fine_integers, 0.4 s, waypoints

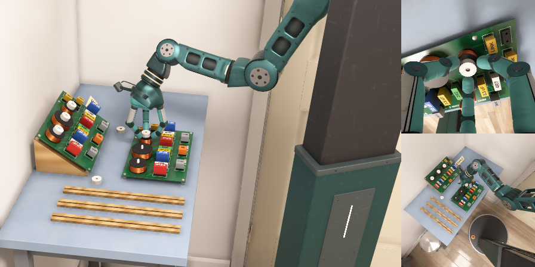R 317 366 52, 1 -1 -100, 28 -96 1, 30, tips 0 -23 152, 20 12 152, -20 12 152. Base. Camera -1089 795 949, 79 -33 -52, -35 -93 7
31727,36551,5181,31010,4455,146,3015,0,-2317,15221,2018,1165,15202,-2048,1182,15191,0,0,0

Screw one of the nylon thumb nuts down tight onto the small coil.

31811,36611,5250,25929,17595,69,3032,0,-2327,15221,2035,1159,15198,-2043,1222,15186,0,-1,0
